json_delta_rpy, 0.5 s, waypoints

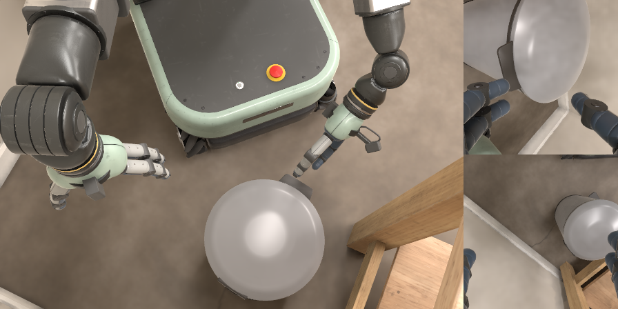R 474 -350 711, 0 0 -100, 0 100 0, 126, tips 0 -75 146, 12 74 147, -12 74 147. L 490 -16 438, 31 -67 -67, 28 -61 74, 61, tips 0 39 146, 12 -39 146, -12 -39 146. Camera 678 -245 1359, -27 10 -96, 35 94 0

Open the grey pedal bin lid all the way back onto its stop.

{"right": {"position": {"x": -0.1, "y": -0.3, "z": -26.5}}, "left": {"position": {"x": 0.0, "y": -0.2, "z": -26.6}, "grip": 0.49, "thumb": {"thumb_x": 0.0, "thumb_y": 0.3, "thumb_z": 0.0}, "index": {"index_x": 0.0, "index_y": -0.4, "index_z": 0.0}, "middle": {"middle_x": 0.0, "middle_y": -0.4, "middle_z": 0.0}}}
